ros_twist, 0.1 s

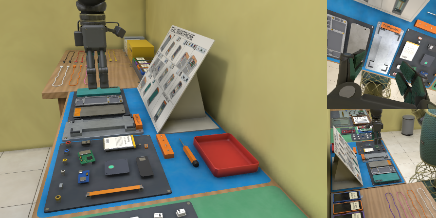R 636 68 149, 0 0 -100, -4 -100 0, 85. Camera 603 -649 359, 28 88 -39, 96 -29 2

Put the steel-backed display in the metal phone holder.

twist: {linear: {x: 0.004, y: 0.213, z: -0.179}, angular: {x: 0.01, y: 0.06, z: -0.05}}
gripper: {position: 0.085}
